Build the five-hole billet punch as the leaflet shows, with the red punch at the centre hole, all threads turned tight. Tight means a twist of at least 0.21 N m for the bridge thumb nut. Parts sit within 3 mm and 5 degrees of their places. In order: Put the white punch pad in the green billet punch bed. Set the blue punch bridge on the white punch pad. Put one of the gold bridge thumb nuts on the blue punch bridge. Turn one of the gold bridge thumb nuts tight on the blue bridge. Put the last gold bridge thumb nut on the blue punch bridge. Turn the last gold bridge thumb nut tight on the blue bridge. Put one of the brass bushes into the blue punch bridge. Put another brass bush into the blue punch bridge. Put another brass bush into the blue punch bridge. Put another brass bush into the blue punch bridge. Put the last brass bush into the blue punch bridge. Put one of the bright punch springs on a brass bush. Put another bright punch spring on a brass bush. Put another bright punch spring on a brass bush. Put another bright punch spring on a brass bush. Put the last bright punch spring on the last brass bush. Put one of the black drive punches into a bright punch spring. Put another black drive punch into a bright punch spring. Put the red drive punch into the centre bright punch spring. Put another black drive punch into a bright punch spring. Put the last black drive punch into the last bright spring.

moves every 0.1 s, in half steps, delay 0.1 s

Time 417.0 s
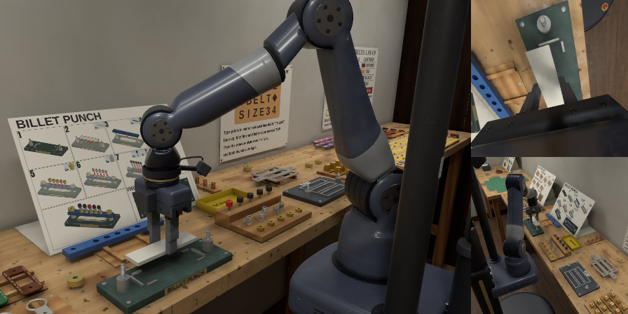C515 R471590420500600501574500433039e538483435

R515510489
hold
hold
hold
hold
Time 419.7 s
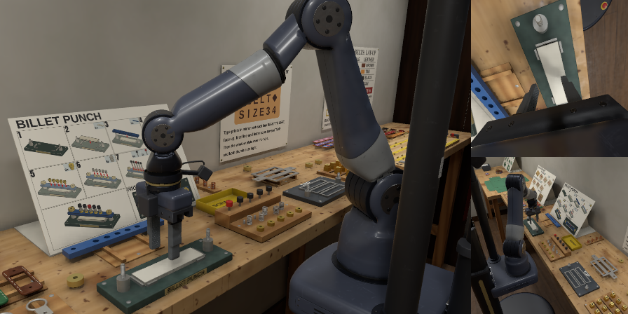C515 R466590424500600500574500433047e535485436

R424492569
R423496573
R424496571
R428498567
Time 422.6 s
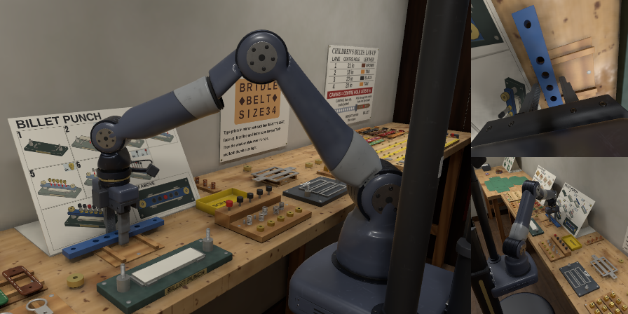C515 R439600449500600500574500432032e513501445

hold
hold
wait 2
R501492501
R504482498
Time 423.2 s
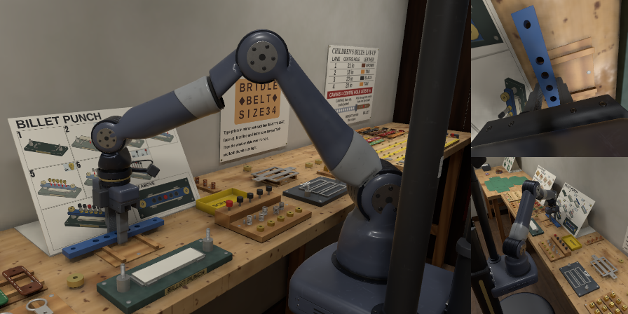C515 R439599449500600500574500432030e513500446

R514464491
R529454477
R546456461
R560462446
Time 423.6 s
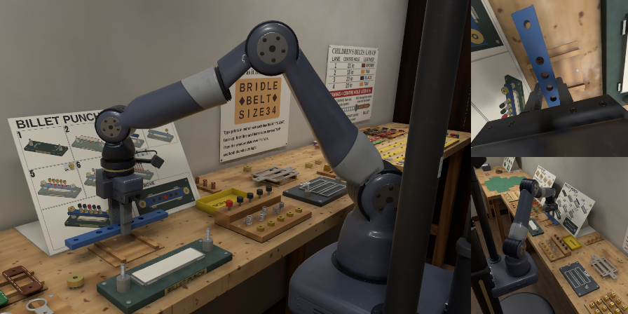C515 R444591444499600500574500432030e520494443

R567470442
R568472440
R569474439
R569474439
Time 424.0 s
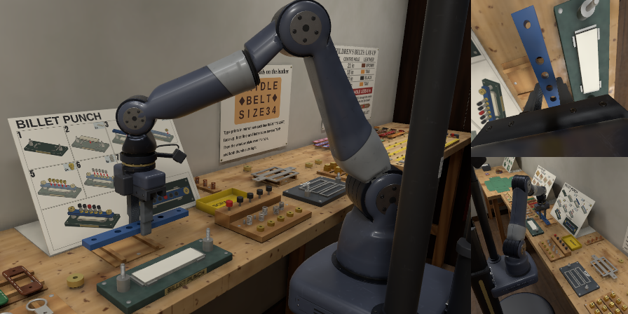C515 R459586430499600500574501432030e532486438

R565478443
R559484451
R544496464
R527506476
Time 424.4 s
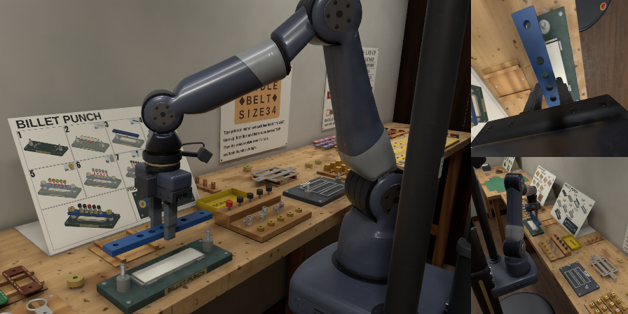C515 R471583420499600500574501432030e542482435

R514506488
hold
hold
hold
hold
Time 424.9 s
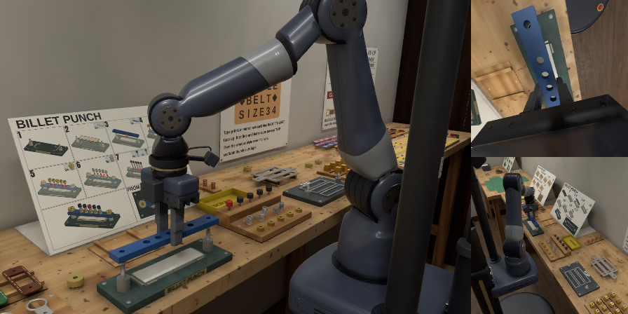C515 R472584418499600500574500432030e542481435

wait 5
R501508501
R501518501
R501524501
R501526501500500500500
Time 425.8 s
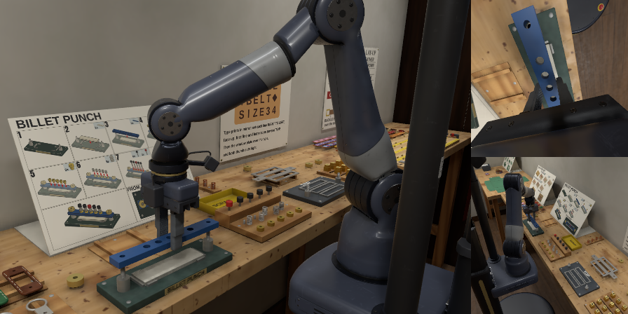C515 R472588418500600500574500432030e541482435

R501530501
R501528501
R503516503
hold
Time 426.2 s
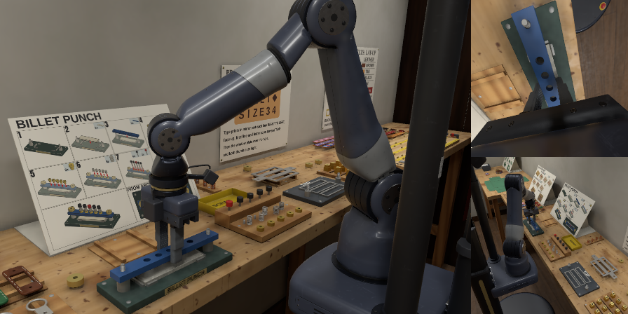C515 R472593418500600500574500432030e538484434

hold
R503500500500500500512
hold
hold
hold
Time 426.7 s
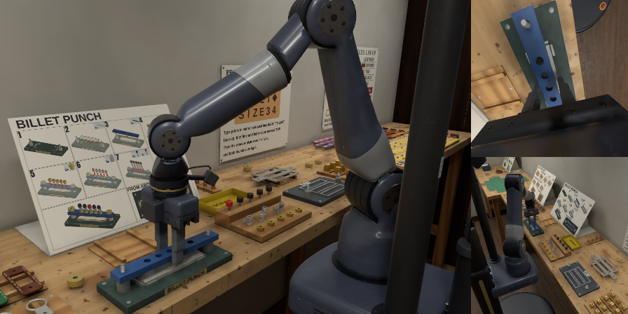C515 R472593418500600500574500432042e538484434

R501496501
R501486501
R497472500500498500500
R476456494500492500500
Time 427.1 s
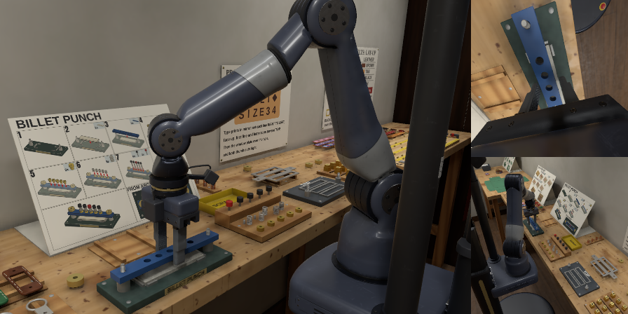C515 R472591418500600500574500432042e539483434

R450450487500486500500
R423466481500478500500
R404488475500474500500
R398502472500472500500
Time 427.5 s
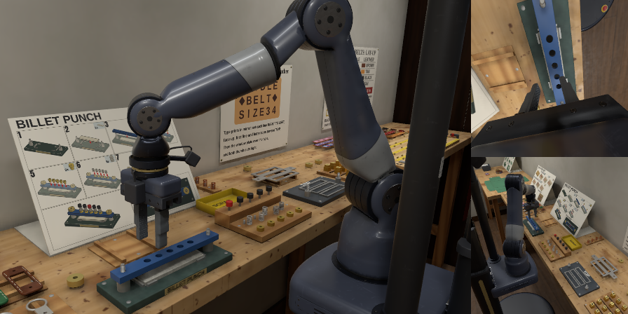C515 R459583415500600500582500443042e530488432

R398508472500470500500
R406520476500472500500
R418534480500476500500
R447540487499486501500
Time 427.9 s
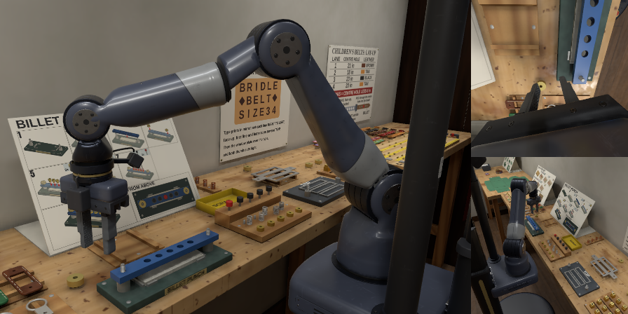C515 R437587409501600500592499461042e512503427

R476538494500494503500
R493522499500498503500
hold
hold
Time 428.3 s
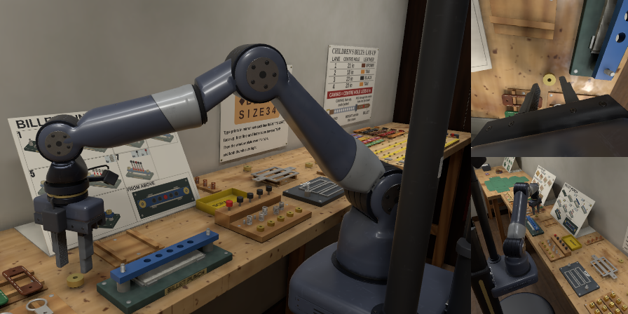C515 R431593408501600500594500466042e509507426

hold
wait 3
R503514500
R503530500
R501534501500498500500
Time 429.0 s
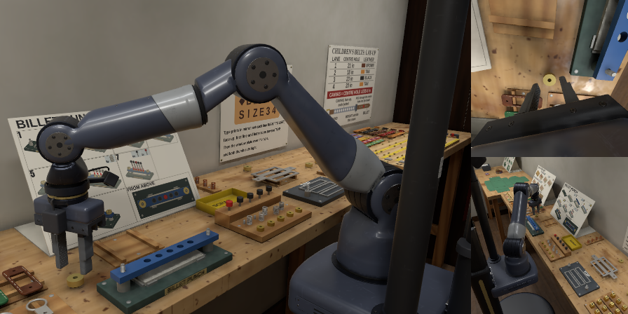C515 R432595408500600500594500466042e508508426

R501528501
R501518501
R503508500499500501460
R503500500499500501460
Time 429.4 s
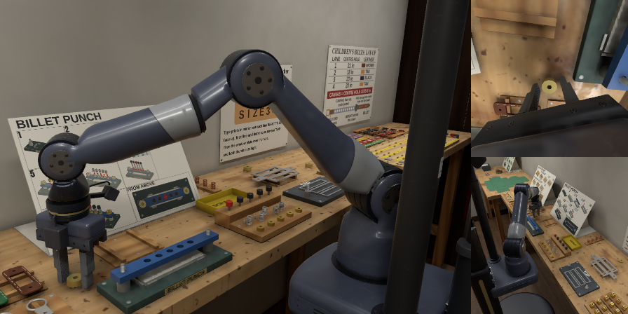C515 R431601408500600500594500466042e507510426

R501498501500500500460
R501498501500500500467
hold
hold
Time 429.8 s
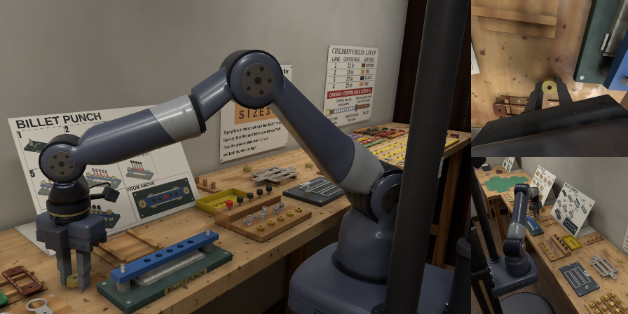C515 R431601408500600500594500466028e507509426

R501496501
R501486501
R504472498
R515450495500494500500
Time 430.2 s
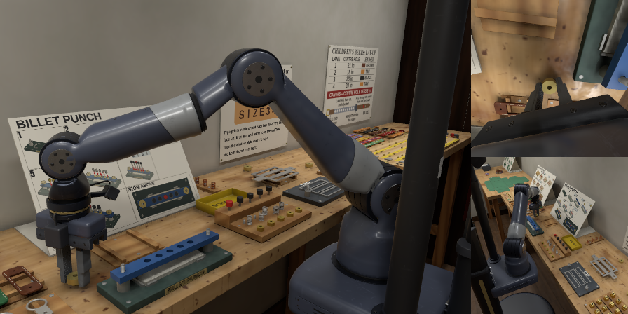C515 R432598408500600500594500466027e508508426

R531432490500486500500
R555426485500476500500
R571432478500468500500
R578440477500464500500
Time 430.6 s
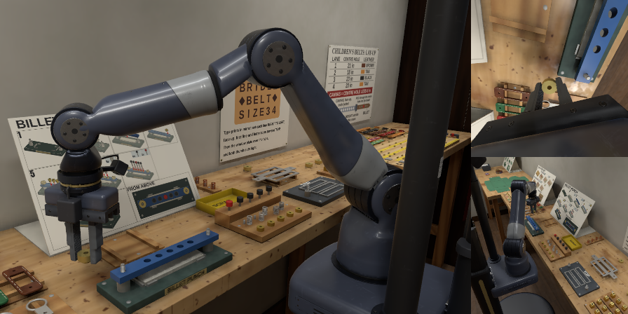C515 R442584404500600500598500483027e519497426

R575450477501464499500
R560472482501472499500
R541492488499482499500
R521500495499492499500
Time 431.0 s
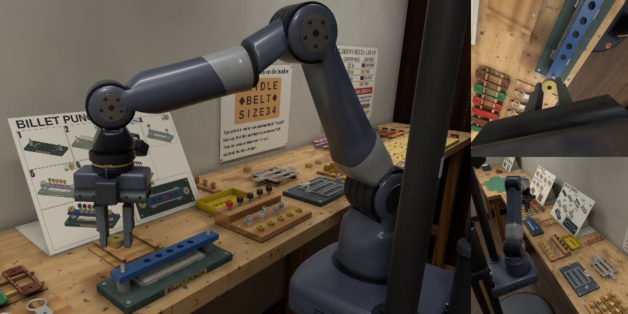C515 R455578400500600500600500504027e529490426

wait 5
R501498501
hold
hold
R501510501
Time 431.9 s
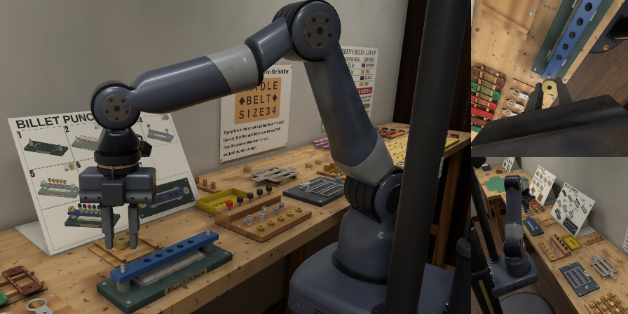C515 R455578400500600500600500504027e530489426

R501522501
R501528501
R500528503
R501528501
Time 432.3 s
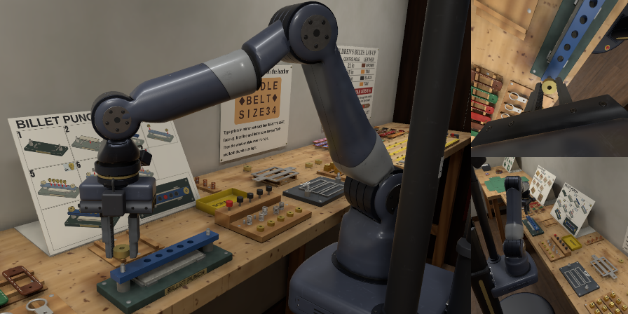C515 R455584400500600500600500504027e528491426

R501526501
R501516501
hold
hold
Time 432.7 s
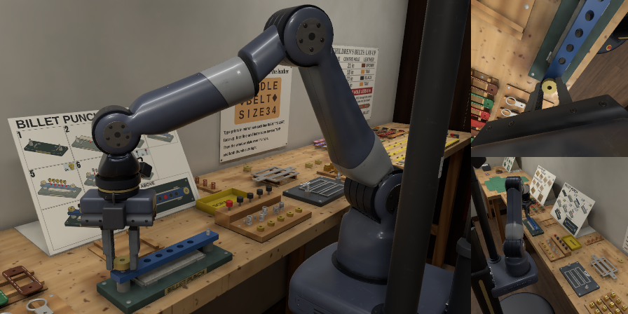C515 R455587400500600500600500504027e526492425

R501498501500522500500
R501498501500550500500
R501498501500580500500
R501498501500600500500
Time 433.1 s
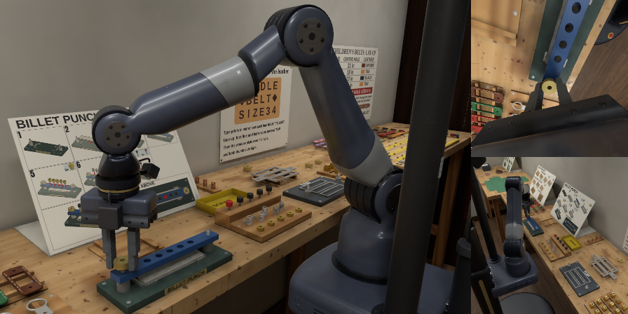C515 R455587400500600500595500470027e527492425

R503498503500608500500
R503498503500612500500
R503498503500610500500
R501498501500610500500
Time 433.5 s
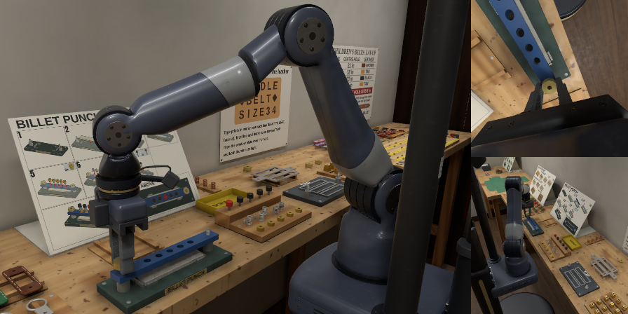C515 R455587400500600500542500409027e527491425

R501498501500610500500
R501498501500608500500
R501498501499610499500
R501498501499610499500
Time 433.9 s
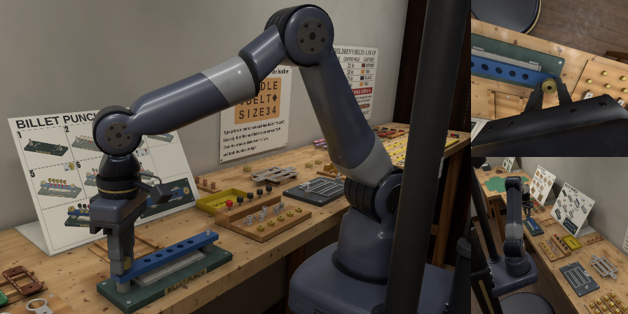C515 R455587400500600500462500408027e527492425

R501498501500610500500
R501496501500612500500
R501496501500610500500
R501496501500610500500
